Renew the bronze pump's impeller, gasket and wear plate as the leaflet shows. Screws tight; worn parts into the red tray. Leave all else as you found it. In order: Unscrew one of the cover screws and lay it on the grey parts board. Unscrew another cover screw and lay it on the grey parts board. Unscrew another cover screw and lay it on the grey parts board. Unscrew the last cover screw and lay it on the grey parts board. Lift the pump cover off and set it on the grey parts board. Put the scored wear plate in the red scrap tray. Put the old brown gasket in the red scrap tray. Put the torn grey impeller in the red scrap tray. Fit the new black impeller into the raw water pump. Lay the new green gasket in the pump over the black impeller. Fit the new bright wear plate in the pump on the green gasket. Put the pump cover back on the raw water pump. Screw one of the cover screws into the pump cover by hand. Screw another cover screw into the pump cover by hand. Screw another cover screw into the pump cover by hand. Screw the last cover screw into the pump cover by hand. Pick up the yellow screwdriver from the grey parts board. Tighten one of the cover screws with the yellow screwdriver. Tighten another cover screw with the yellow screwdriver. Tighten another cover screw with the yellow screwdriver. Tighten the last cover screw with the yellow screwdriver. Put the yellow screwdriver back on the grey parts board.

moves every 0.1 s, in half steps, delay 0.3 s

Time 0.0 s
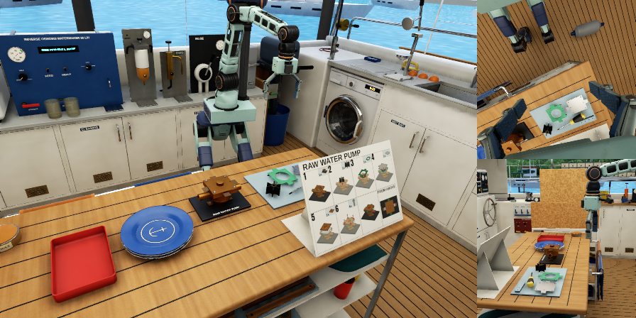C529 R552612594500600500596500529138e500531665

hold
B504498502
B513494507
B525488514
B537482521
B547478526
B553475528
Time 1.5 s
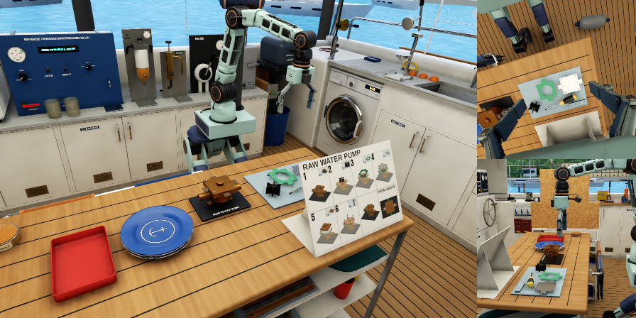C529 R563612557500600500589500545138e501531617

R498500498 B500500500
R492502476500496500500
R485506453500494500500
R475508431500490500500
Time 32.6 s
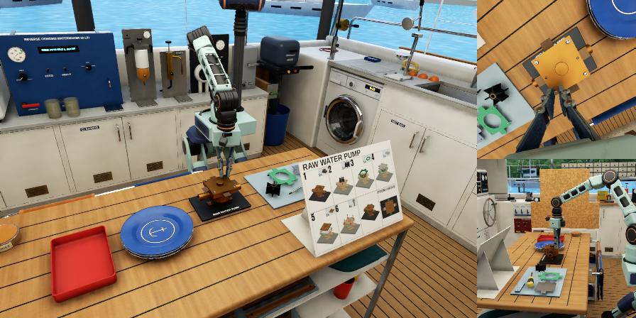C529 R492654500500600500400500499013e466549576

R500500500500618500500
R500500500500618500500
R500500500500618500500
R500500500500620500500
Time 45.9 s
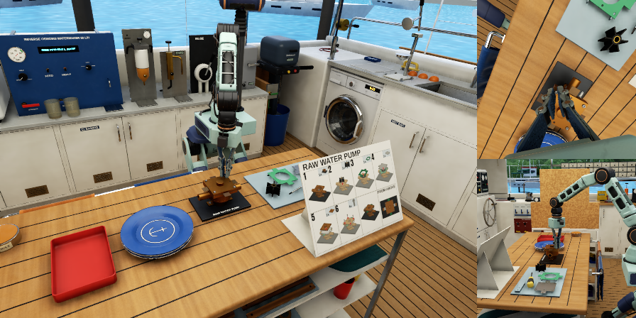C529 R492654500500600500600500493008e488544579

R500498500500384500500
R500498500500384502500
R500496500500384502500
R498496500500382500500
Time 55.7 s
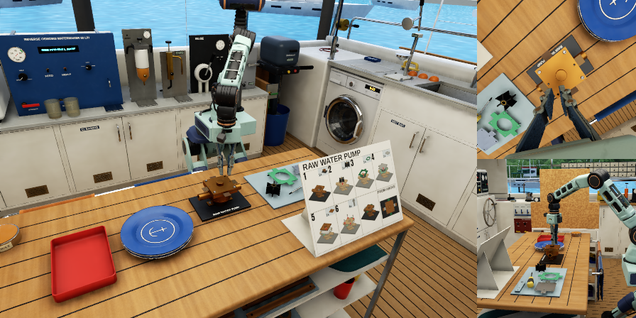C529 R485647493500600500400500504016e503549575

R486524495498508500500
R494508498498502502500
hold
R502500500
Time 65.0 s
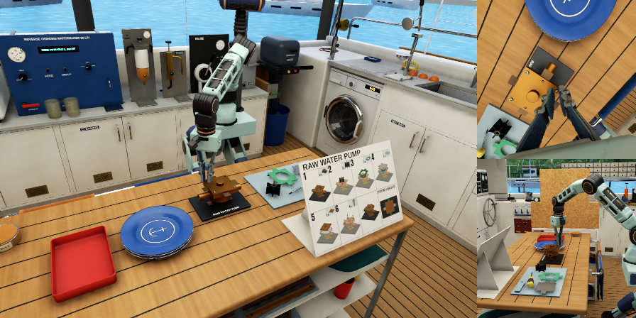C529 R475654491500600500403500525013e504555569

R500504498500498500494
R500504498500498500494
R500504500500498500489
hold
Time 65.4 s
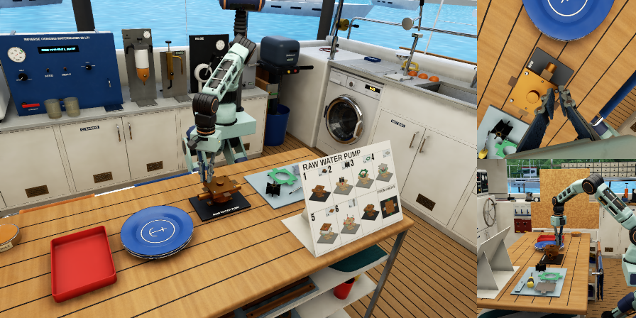C529 R475654491500600500403500525011e504555568

R500504500500490500500
R500504500500450500500
R500504500500404500500
R500504500500382500500
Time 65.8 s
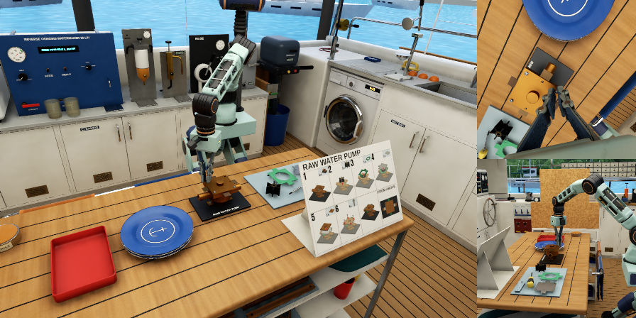C529 R474654491500600500403500523008e504555569

R502504500500380500500
R502504500500378500500
R502504500500380500500
R502502500500378500500
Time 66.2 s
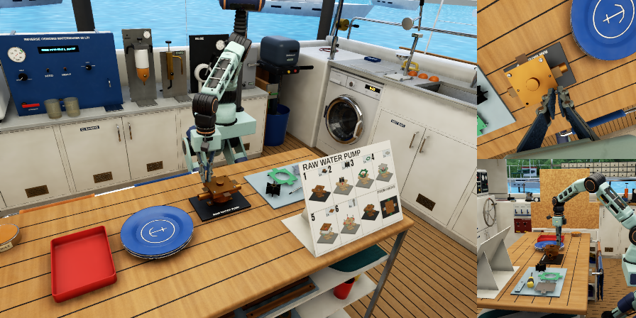C529 R474654491500600500414500448008e499553569

R502502500500376500500
R502502500500378500500
R502502500502380500500
R502502502502380500500
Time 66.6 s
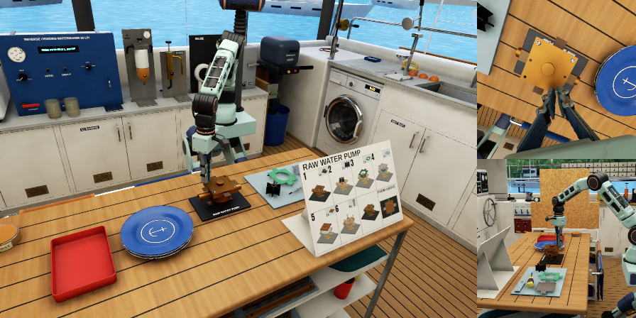C529 R474654491499600499487499401008e493551571

R502502502500382500500
R502502502500380500500
R502502502502380500500
R502502502502380500500e464500500
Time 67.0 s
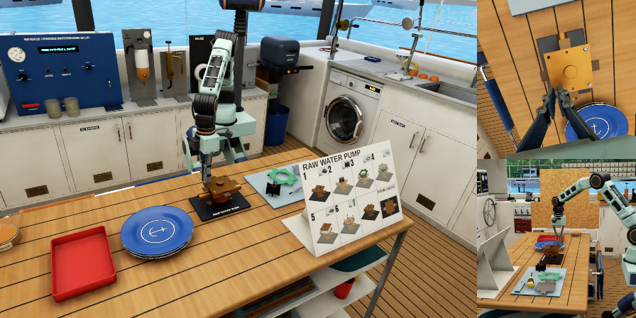C529 R474654491499600499568500427008e487550571

R500502502502382500500
R500502502502382500500
R500502502502382500500
R500502502500380500500
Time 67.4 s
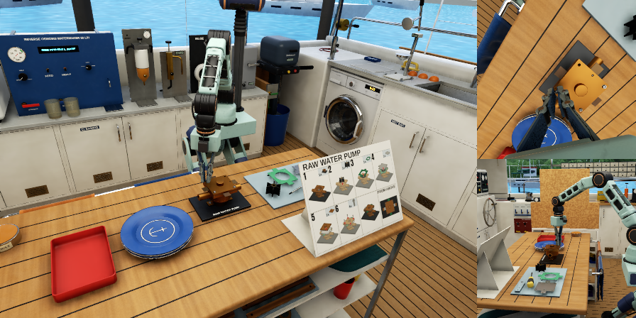C529 R475654491500600499600500508008e480550572

R500502502500380500500
R498502502500380500500
R498502502500380500500
R498502502500382502500
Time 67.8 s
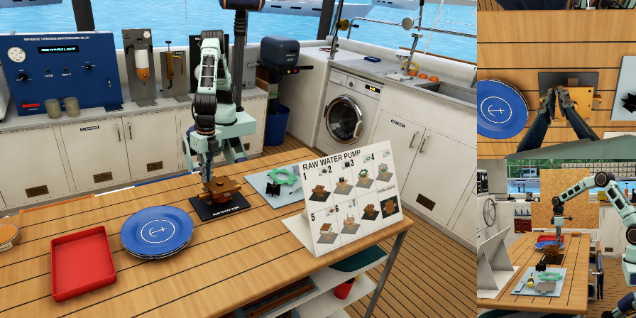C529 R475654491500600500557500582008e474550572

R498502500500384502500
R498502500500380502500
R498502500500380500500
R498502500500380500500e460514499
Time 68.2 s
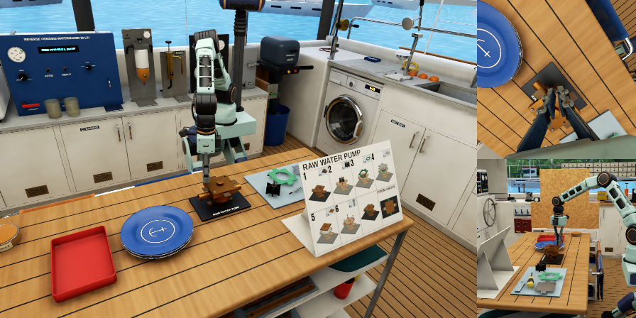C529 R475654491500600500472500596008e468551572

R498502500500380500500
R498502498500382500500
R498502498500390500500e464518498
R498502498500430500500
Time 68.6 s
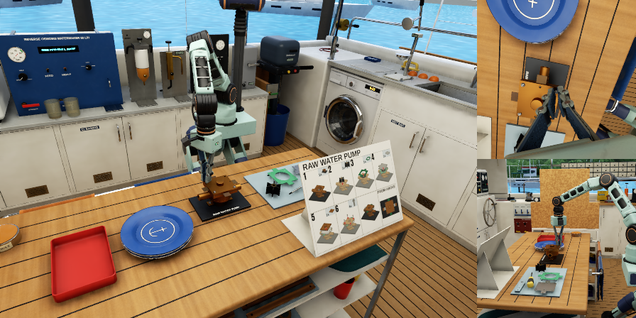C529 R475654491500600500408500538008e461554572

hold
hold
hold
R500502498500500500510
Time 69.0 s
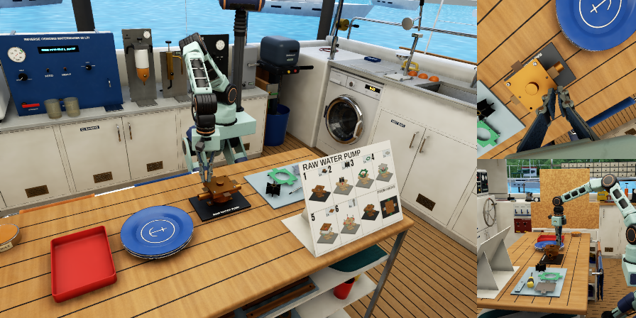C529 R475654491500600500401500486008e456556572

R500502498500500500505
hold
hold
R500500500500528500500
R500498500500576500500
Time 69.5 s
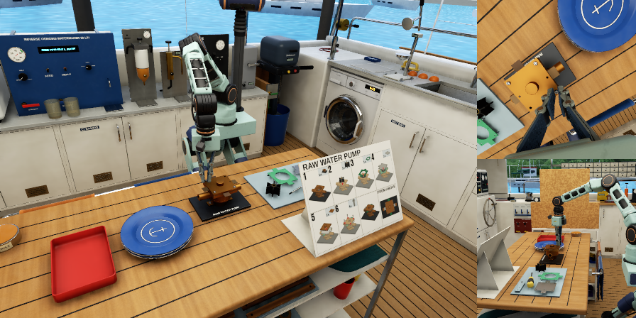C529 R475655491500600500401500485013e456556572

R500496500500608500500
R500496500500618500500
R500496498500618500500
R502498500500618500500e526490500
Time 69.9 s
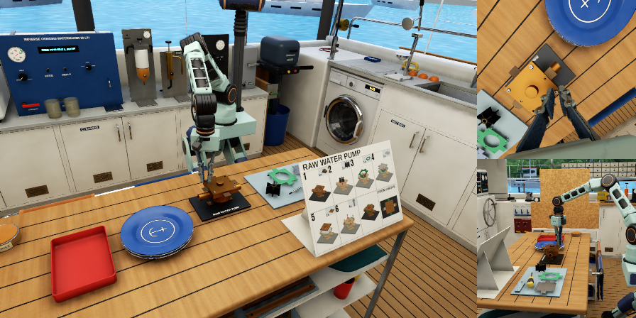C529 R475654491500600500402500522013e460554572

R500500500500620500500
R500500500500618500500
R500500500500620500500
R500500500500620500500
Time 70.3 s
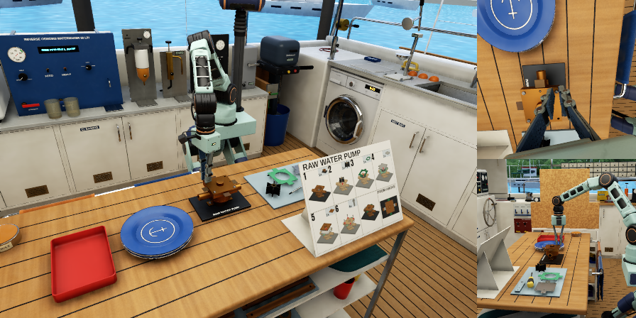C529 R475654491500600500455500589013e466552572

R500500500500618500500
R500500500500618500500
R500500500500618500500
R500500500500618500500
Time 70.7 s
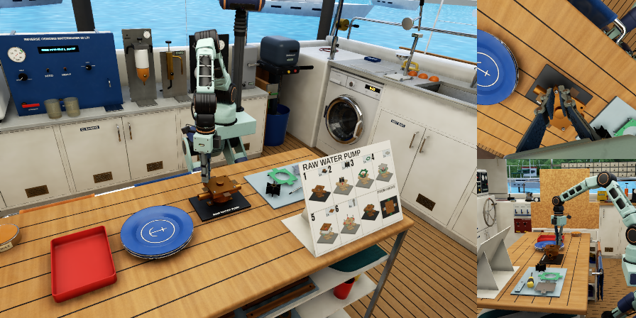C529 R474654491500600500542500591013e473550572

R502500500500620498500
R500500500500618498500
R500500500500618500500
R500500500500620500500
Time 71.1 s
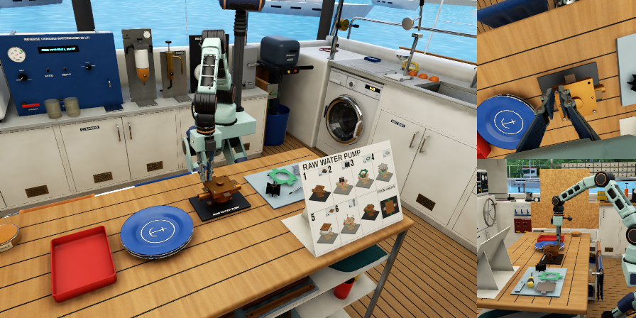C529 R475654491500600500597500525013e479550572

R502500500500618500500e520500497
R500500500500618500500
R500502500500618500500
R500502500500620498500
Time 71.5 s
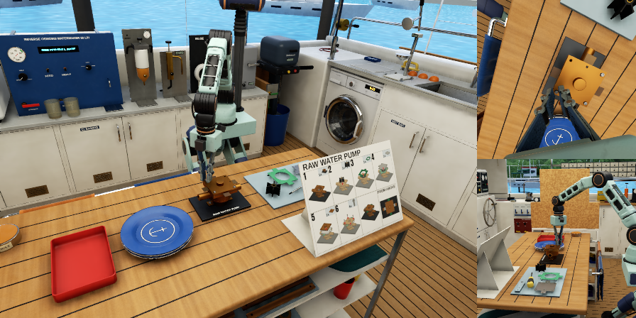C529 R475654491500600500580500440013e484549572

R500500500500618498500
R500500500500618500500
R500500500500618500500
R500502500500620500500
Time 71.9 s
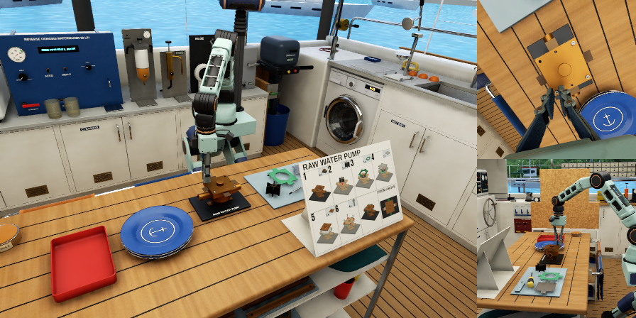C529 R474654491500600500505500400013e490550571

R500502500500618500500
R502502500500618500500
R500502502500616500500
R500502502502618500500
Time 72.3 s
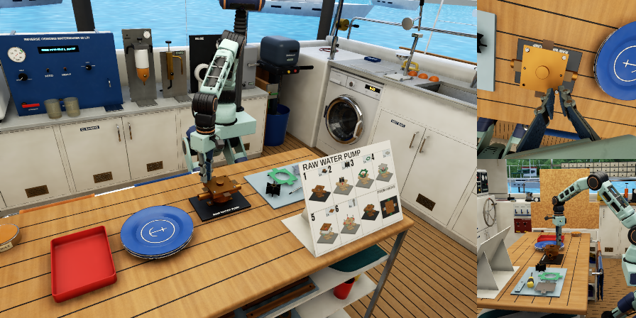C529 R474654491500600500425500434013e497552570

R500500500500594500500
R500500498500544500500
R500500500
hold
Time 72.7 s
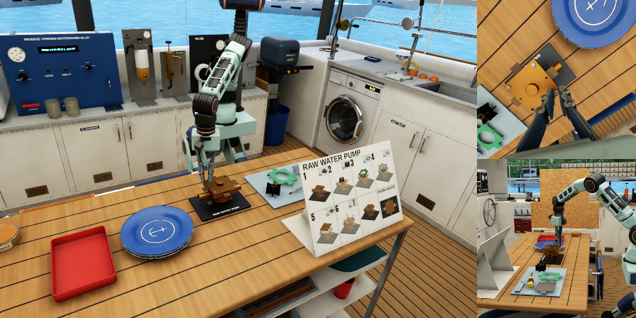C529 R475654491500600500401500514013e503554569

hold
R500500500500500500487
hold
hold
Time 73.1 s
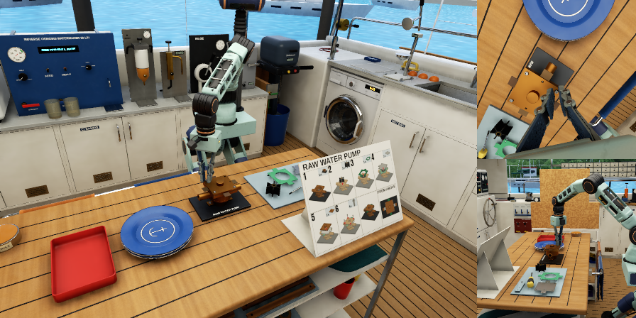C529 R475654491500600500403500525013e503554569

hold
hold
hold
R500500500500472500500
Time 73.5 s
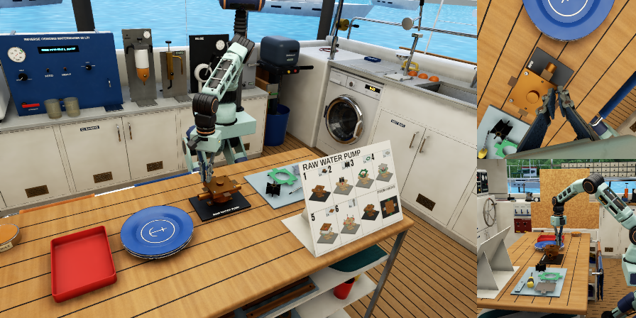C529 R474654491500600500403500525008e503554569

R500500500500426500500
R500498500500392500500
R502498500500382500500
R502498500500382500500
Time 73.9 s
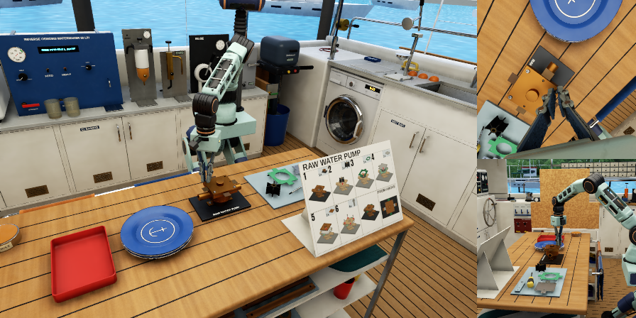C529 R474654491500600500400500500008e501553569

R502498500500384498500
R502498500500382498500
R502498500500380500500
R502498500500382500500
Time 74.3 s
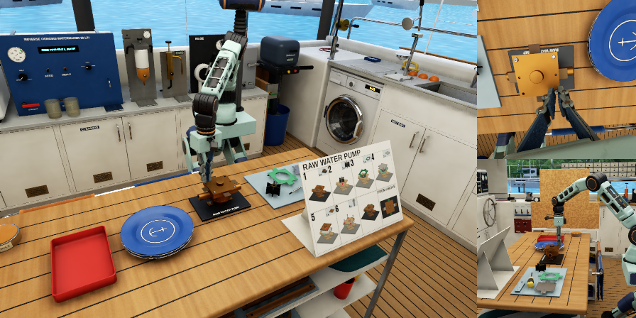C529 R474654491499600500436500423008e495551570

R502498500500382498500
R502498502500382498500
R502498502500382500500
R502498502500380500500
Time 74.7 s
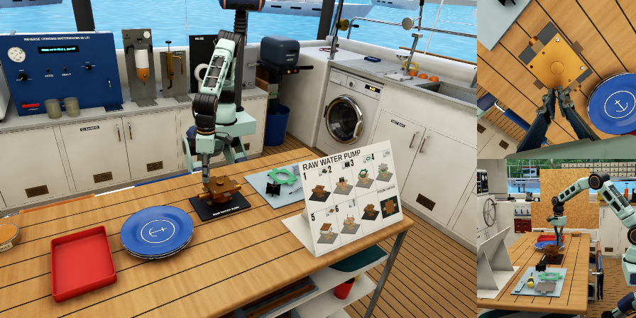C529 R474654491499600500520500402008e489550571

R502498502502382500500
R502498502502380500500
R502498502502382500500
R500498502500382500500
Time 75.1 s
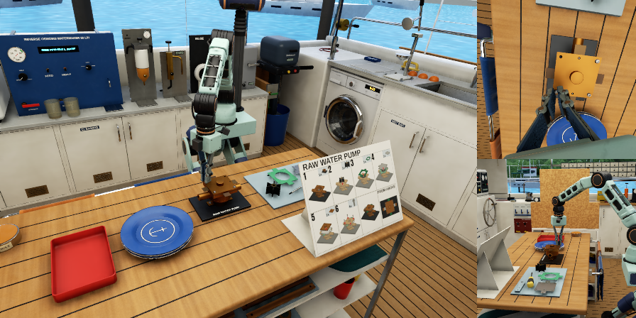C529 R474654491500600499589500455008e483550571

R500498502500382500500
R500498502500382500500
R500498502500382502500
R500498502500380502500
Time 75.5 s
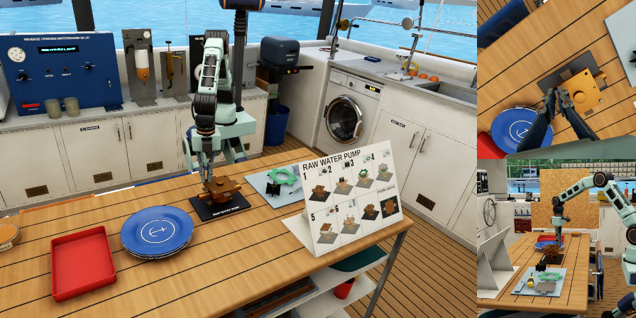C529 R475654491500600500592500540008e478550572

R498498502500380500500
R498498502500382500500
R498498500500380500500e464510500
R498498500500382502500
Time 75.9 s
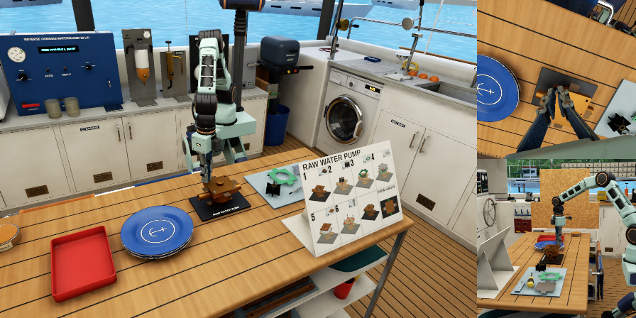C529 R475654491500600500527500596008e472550572

R498498500500382502500
R498498500500384500500
R498498500500380500500
R498498500500380500500
